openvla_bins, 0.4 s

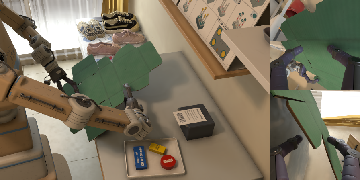R -40 14 1445, -26 -55 80, 0 -82 -57, 53, tips 0 -35 146, 0 34 147. L -273 27 1525, 60 79 8, 31 -32 89, 52, tips 0 35 146, 0 -34 147. Base. Camera 1873, 2 -76 -65

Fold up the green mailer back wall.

123 123 138 131 134 118 108 128 128 128 128 128 128 131 119 122 128 128 128 113 128 129 128 128 128 128 128 128 128
